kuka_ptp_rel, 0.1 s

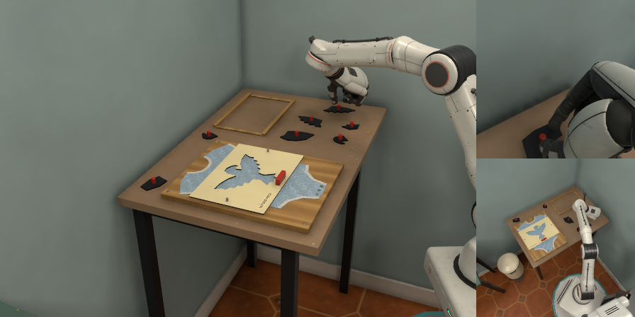R joints 53 29 76 -73 87 112, 333 -661 51, 11 -48 -87, -97 -23 0, 7, tips 21 46 177, 22 86 178, 9 62 106, -14 57 94, -31 56 85. Torso joints 301. Base. Camera 651 978 745, 2 -87 -49, -100 -1 -3

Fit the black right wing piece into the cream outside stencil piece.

PTP_REL {A1 0.24, A2 0.74, A3 -0.26, A4 0.11, A5 -0.63, A6 0.46}
GRIP(5.4)
SET_thumb({thumb_x 0.3, thumb_y 2.0, thumb_z 0.5})
SET_index({index_x 0.5, index_y -1.8, index_z -0.1})
